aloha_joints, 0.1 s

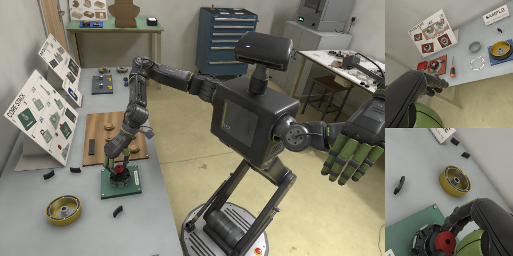R joints 108 55 -114 116 60 -59 70, 499 -214 69, 0 0 -100, 100 5 0, 26, tips 16 27 124, 24 67 125, 6 68 125, -10 43 56, -22 42 51. L joints 31 123 16 98 124 -93 16, 281 404 438, 0 0 -100, -100 0 0, 96, tips 15 12 123, 21 -106 124, 4 -106 125, -13 -107 122, -28 -104 102. Torso joints 351. Base. Camera 804 495 774, -57 -60 -56, -76 65 7
[0.543, 2.149, 0.281, 1.718, 2.163, -1.622, 0.277, 1.00, 0.015, 0.012, 0.123, 0.021, -0.106, 0.124, 0.004, -0.106, 0.125, -0.013, -0.107, 0.122, -0.028, -0.104, 0.102, 1.878, 0.956, -1.998, 2.029, 1.039, -1.037, 1.220, 0.27, 0.016, 0.027, 0.124, 0.024, 0.067, 0.125, 0.006, 0.068, 0.125, -0.010, 0.043, 0.056, -0.022, 0.042, 0.051, 0.351, 0.000, 0.000, 0.000]

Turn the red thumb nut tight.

[0.543, 2.149, 0.281, 1.718, 2.163, -1.622, 0.277, 1.00, 0.015, 0.012, 0.123, 0.021, -0.106, 0.124, 0.004, -0.106, 0.125, -0.013, -0.107, 0.122, -0.028, -0.104, 0.102, 1.851, 0.817, -1.962, 2.012, 1.010, -1.364, 1.708, 0.11, 0.016, 0.041, 0.121, 0.023, 0.061, 0.124, 0.006, 0.061, 0.123, -0.010, 0.043, 0.055, -0.021, 0.041, 0.052, 0.351, 0.000, 0.000, 0.000]
